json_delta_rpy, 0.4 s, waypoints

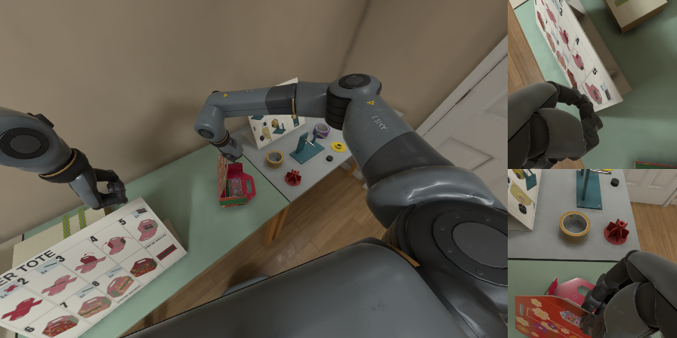R 589 -65 250, 32 33 -89, -14 -91 -39, 0, tips 17 42 122, 24 55 124, 6 55 123, -14 43 56. L 446 199 380, 36 -60 -72, 35 -63 69, 0, tips 36 -77 94, 30 -110 121, 6 -40 65, -13 -37 60. Base. Head -19 52. Camera 121 -23 752, 58 -20 -79, -32 -95 0

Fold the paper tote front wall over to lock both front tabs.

{"right": {"position": {"x": -15.0, "y": -66.2, "z": -44.1}, "rotation": {"roll": 16.1, "pitch": -0.7, "yaw": -3.4}, "thumb": {"thumb_x": 2.9, "thumb_y": 18.9, "thumb_z": -8.3}, "index": {"index_x": -0.9, "index_y": -10.4, "index_z": -4.2}, "middle": {"middle_x": 0.0, "middle_y": -9.3, "middle_z": -4.3}, "ring": {"ring_x": 0.2, "ring_y": 0.2, "ring_z": 0.0}}, "left": {"position": {"x": 0.5, "y": -1.2, "z": 0.4}, "rotation": {"roll": 0.1, "pitch": 0.0, "yaw": 0.0}, "thumb": {"thumb_x": 0.0, "thumb_y": 0.1, "thumb_z": 0.0}, "index": {"index_x": -0.2, "index_y": 0.0, "index_z": -0.6}, "middle": {"middle_x": 0.0, "middle_y": 0.0, "middle_z": -0.1}, "ring": {"ring_x": 0.2, "ring_y": 0.8, "ring_z": 0.4}}, "base": {"forward": 0.1, "left": 0.0, "turn_left": 0.0}, "head": {"pan": 0.1, "tilt": 0.0}}
